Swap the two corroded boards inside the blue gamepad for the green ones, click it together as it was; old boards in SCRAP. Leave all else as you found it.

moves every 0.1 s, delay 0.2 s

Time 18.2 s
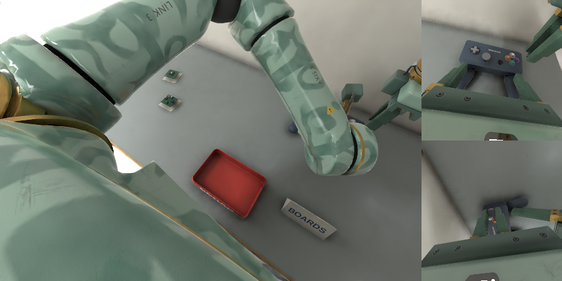C559 R605588314500600501439501421017e607530241 L576595319549560563579500439103e508528332 E542558

R519521493
R509526497
R504526500
R501520501
R500512501
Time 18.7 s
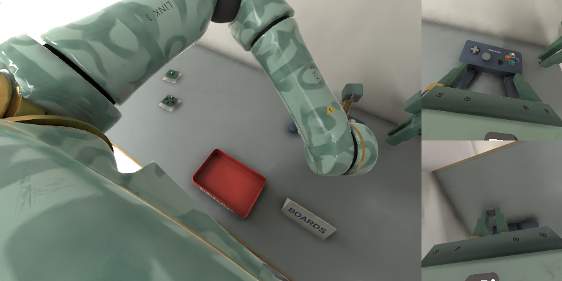C559 R614597310500600501439501421017e610535238 L576595319549560563579500439103e508528332 E542558

R500505501
R501502501
hold
hold
R501501501500500500512
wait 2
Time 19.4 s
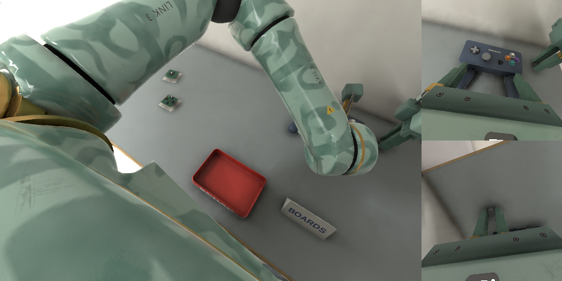C559 R614600310500600501439501421017e610537238 L576595319549560563579500439103e508528332 E542558

hold
R501495501
R501484501e501494499
R501474502
R500469502
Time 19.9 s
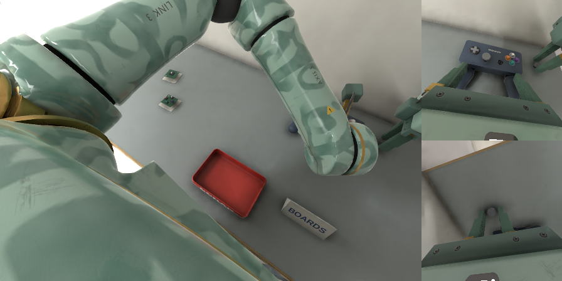C559 R614597310500600501439501421029e610535238 L576595318549560563579500439103e508528332 E542558

R491472505
R478482511
R466491518
R460497521
R458500522
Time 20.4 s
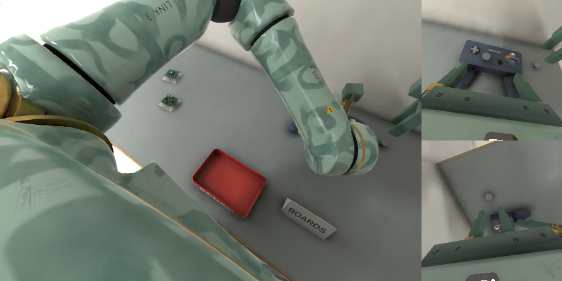C559 R606585314500600501439501421029e607529242 L576595318549560563579500439103e508528332 E542558

R457501522
R458500522
R461501520
R470505516
R481511510
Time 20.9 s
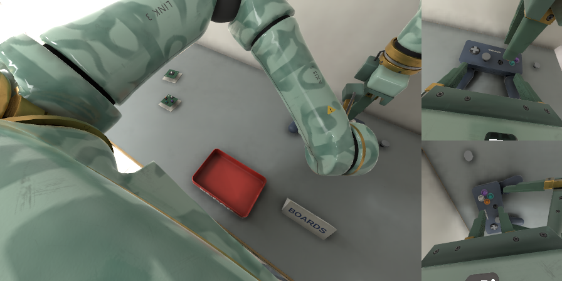C559 R583585325500600501439501421029e595529253 L576595318549560563579500439103e508528332 E542558

R491512505
R498507503
hold
hold
hold
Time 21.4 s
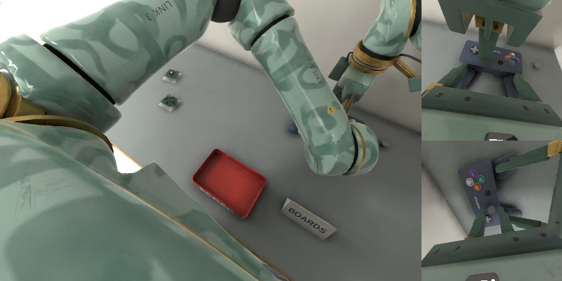C559 R577588327500600501439501421029e591531256 L576595318549560563579500439103e508528332 E542558

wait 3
R502505500
R502510500
R502511500
R501509501
R501506501
hold
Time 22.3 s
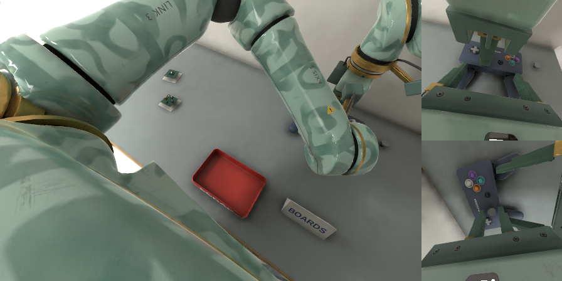C559 R578591327500600501439501421029e591533256 L576595318549560563579500439103e508528332 E542558

hold
R501501501500500500472
hold
hold
hold
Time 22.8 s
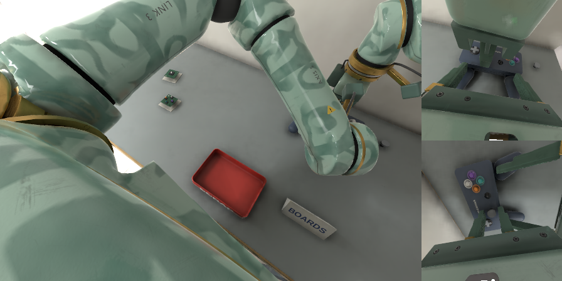C559 R578592327500600501439501421018e591533256 L576595318549560563579500439103e508528332 E542558

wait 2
R501498501 L499515500
R502496502 L499516500
R502493502
R502490502
R502488501500500500500
R501493501
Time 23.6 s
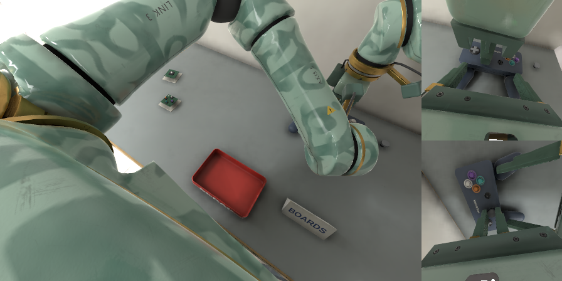C559 R578591327500600501439501421017e591532256 L576595318549560563579500439103e508528332 E542558

hold
hold
R502501501
hold
R503501500
R514501494
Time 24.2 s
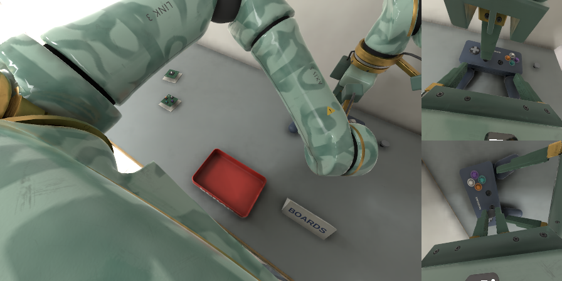C559 R578588328500600501439501421017e591531256 L576595318549560563579500439103e508528332 E542558

R527501488
R540500481
R546500477
R548501476
R544504478e523504476
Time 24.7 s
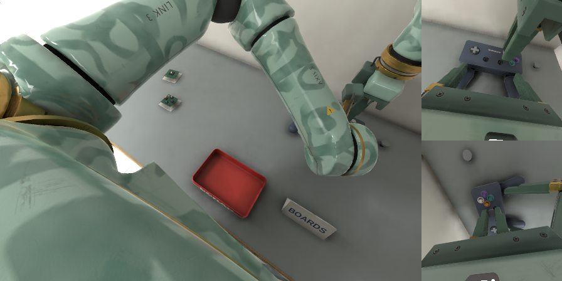C559 R593587320500600501439501421017e601530248 L576595318549560563579500439103e508528332 E542558

R533513484
R520522491
R509527497
R503526500
R501520501
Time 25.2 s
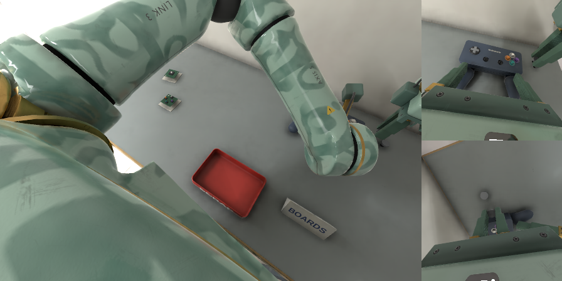C559 R607594312500600501439501421017e608534240 L576595318549560563579500439103e508528332 E542558

R501513501
R501506502
hold
R501501501
hold
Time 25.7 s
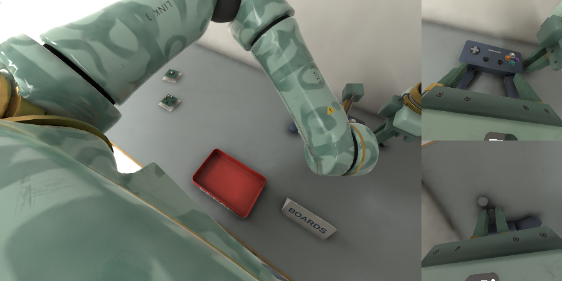C559 R607600312500600501439501421017e608537240 L576595318549560563579500439103e508528332 E542558

hold
hold
R501501501500500500512
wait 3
R501495501
R501482501
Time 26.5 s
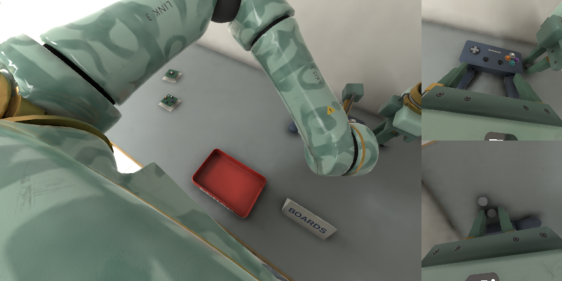C559 R607600312501600501439501421029e608537240 L576595318549560563579500439103e508528332 E542558

R499472503
R494469506
R482476513
R468489522
R460499528
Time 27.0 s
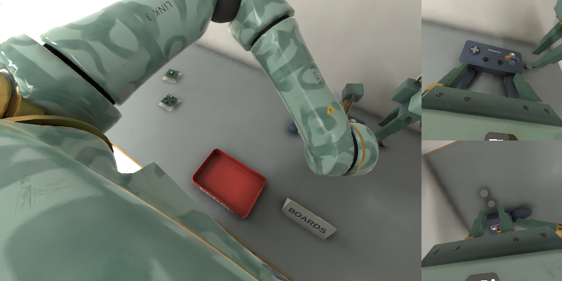C559 R603588315501600501439501421029e606530242 L576595319549560563579500439103e508528332 E542558

R458503529
R465506524500500501540
R478512516500500501540
R490513508500500500540
R498508503500500500511
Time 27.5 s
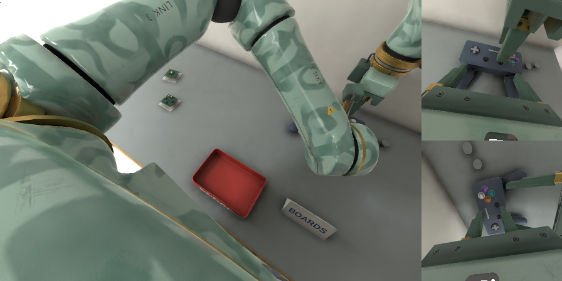C559 R584589326500600501439500421067e593531255 L576595318549560563579500439103e508528332 E542558

hold
hold
hold
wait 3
R501506502
R501510502
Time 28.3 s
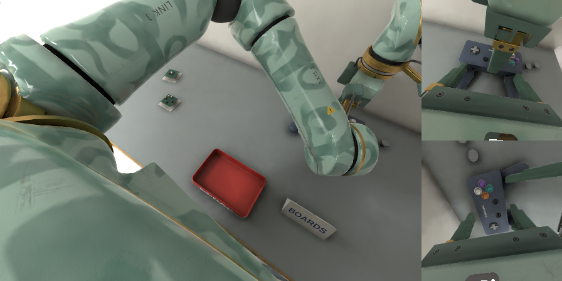C559 R583591327500600501439500421078e592532255 L576595318549560563579500439103e508528332 E542558

R501512502
R501512501
R501512501
R501511501
R501508501
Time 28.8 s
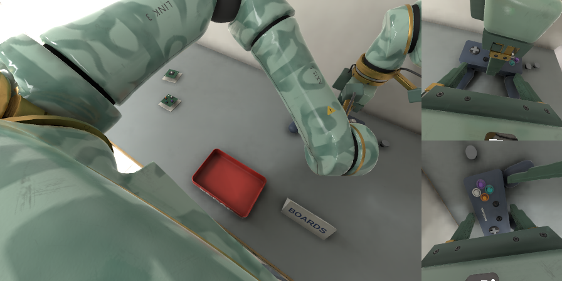C559 R583596327500600501439500421078e592536256 L576595318549560563579500439103e508528332 E542558

hold
hold
R502500501500500501460
R502500501500500501460
R501501501500500500460
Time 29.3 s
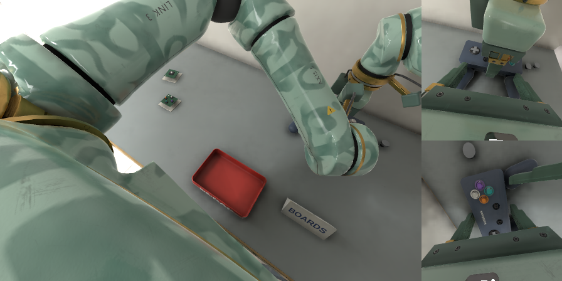C559 R583598327500600501439500420065e592537256 L576595318549560563579500439103e508528332 E542558

R501501501500500500490
R501501501500500500490
R501501501500500500490
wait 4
R501498501
R501495501
R501492501
R501489501
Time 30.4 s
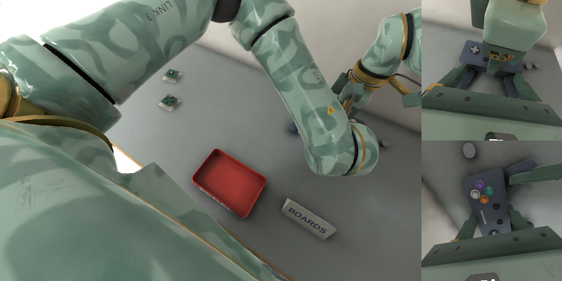C559 R583598327500600501439501420065e592536255 L576594318549560563579500439103e508528332 E542558

R501487501
R501490500
hold
R502500501
R501501501
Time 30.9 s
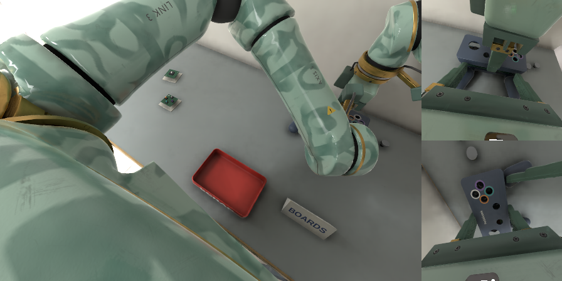C559 R583593327500600501439501421065e592534255 L576595318549560563579500439103e508528332 E542558

hold
hold
hold
R501502501
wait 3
R502490501 L499510500
R504480500 L499504499
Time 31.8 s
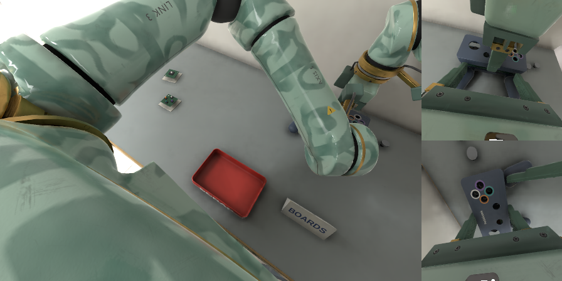C559 R583593327500600501439501420065e592534255 L576595318549560563579500439103e508528332 E542558

R511477493 L499499499
R520482484 L499494498
R530487474 L499493498
R536492469
R539496467e530499468
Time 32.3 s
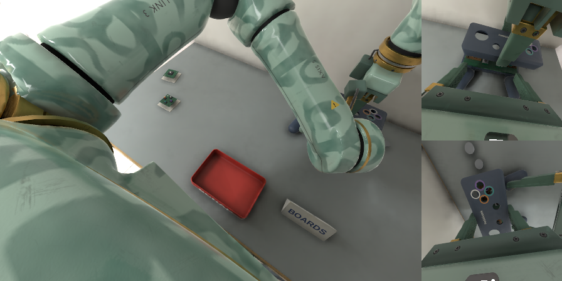C559 R589584323500600501439501420065e599527248 L576593317547563562579500439103e506525332 E542558

R540497467
R539496467 L500500500
R538495465
R530495461
R520496456 L500498500
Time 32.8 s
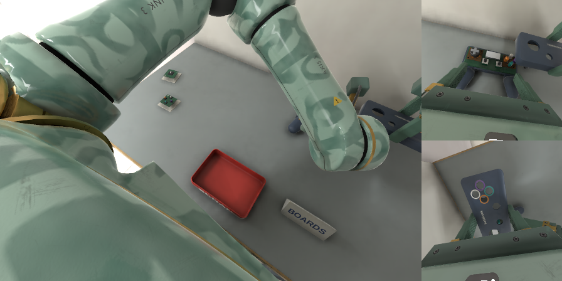C559 R609582306500600501440501420065e613526231 L576593318547563561579500439103e506526332 E542558

R502496454 L500489500
R486497453 L502480500499500501460
R474497455499500501500 L507482502493500506460
R469497458 L513490504486499511460
R467498459 L519498506479500516460
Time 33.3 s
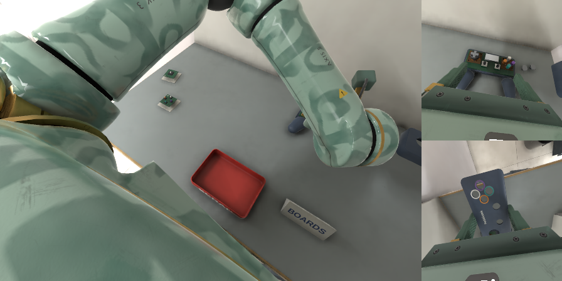C559 R613580283500600502439502420065e621524208 L577587318546565560579501439082e505522332 E542558

R467499459 L523503507476500518460
R467498459 L525503507475500519485
R469498461 L524503506475500518500
R475498469 L520502504477501516500
R482499478 L515502504480501514500
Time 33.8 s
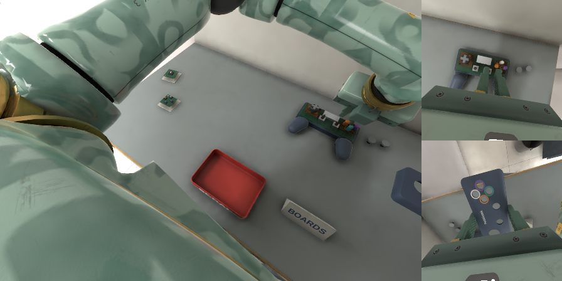C559 R597579262500600501440501420065e623525192 L587587322521593529580502440013e510527329 E542558

R487499486 L512503503484500512500
R493499492 L510509503490500507500
L507512503
L503508503
hold
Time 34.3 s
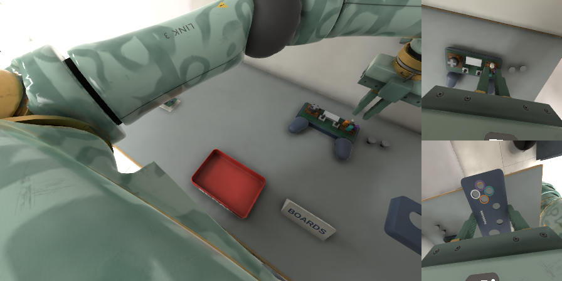C559 R590579253499600501439500420065e623525188 L594591323500600501579500439013e523535315 E542558

hold
hold
hold
hold
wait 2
L500500500
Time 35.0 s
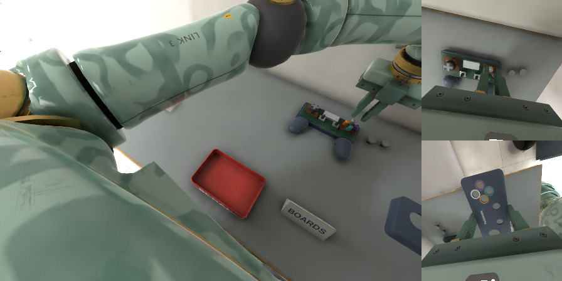C559 R590579253499600501439500420065e623525188 L595592324501600501579500439013e523535315 E542558

R499499499
R498498499
R498498499
hold
hold
L499505500500500501500
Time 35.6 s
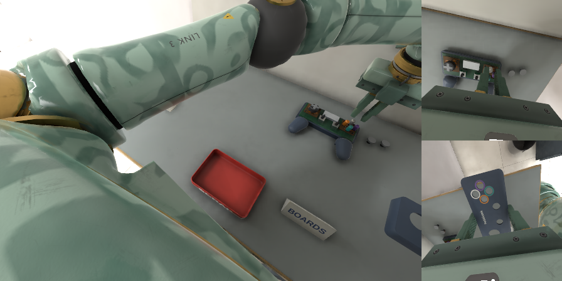C559 R589578253499600501439500420065e623525188 L595592324501600501579500439013e523535315 E542558

L498510501500500502500
L499512501
L500510500
hold
L499501500
hold
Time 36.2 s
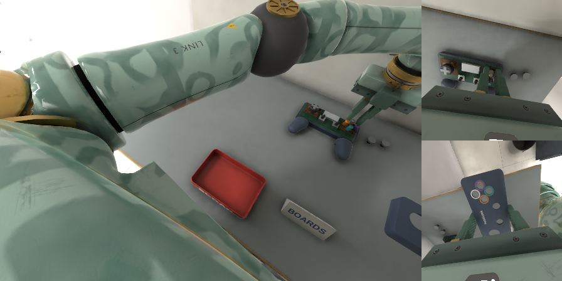C559 R589578253499600501439500420065e623525188 L595597324499600501579502439013e524538313 E542558

L500500500500500500495
hold
hold
hold
L499499500500500500497
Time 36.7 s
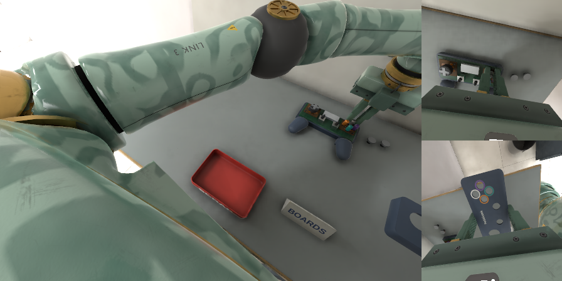C559 R589578253499600501439500420065e623525188 L595597324499600501579502439009e524538313 E542558

L499499500500500500506
hold
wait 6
L499500500
hold
hold
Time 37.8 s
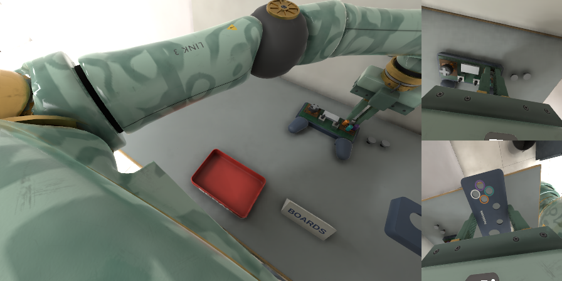C559 R589578253499600501439500420065e623525188 L595597324499600501579502439009e524538313 E542558

hold
L499486500
L496475500
L483475503500499500500
L467484507e466483543
L453492511
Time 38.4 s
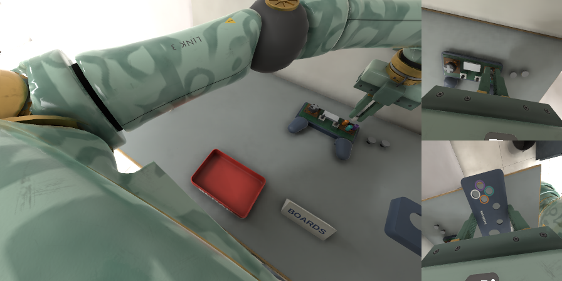C559 R589578253499600501439500420065e623525188 L594591324499600502579502439009e521534318 E542558

L446498512499499501500
L444501512
L444501512499499501500
L444501512499499501500
L444501513
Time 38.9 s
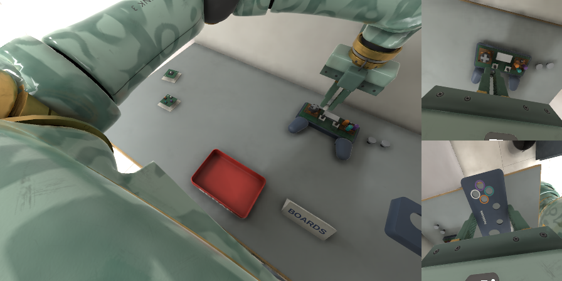C559 R589578253499600501439500420065e623525188 L569588330500600502580501440009e495529340 E542558

L444501513500499501500
L445501512
L445501512499499501500
L445501513499499501500
L444502513500499501500
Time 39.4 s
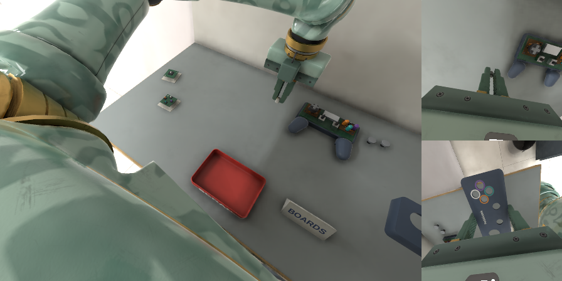C559 R589578253499600501439500420065e623525188 L541588336500600501581501441009e467528349 E542558

L444502513500499501500
L444501512
L445501512500499501500
L445501513
L445501513500499500500
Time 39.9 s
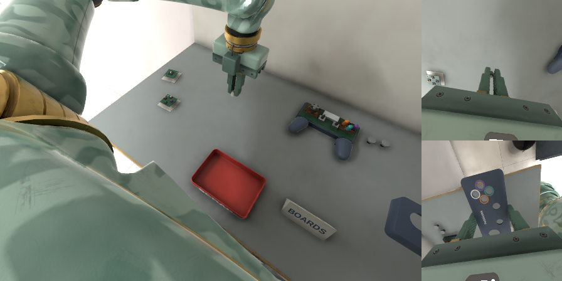C559 R589578253499600501439500420065e623525188 L512589342500600501582501443009e438531348 E542558

L444501513
L445502513500499501500
L450502511500498501500
L457504510
L471511507
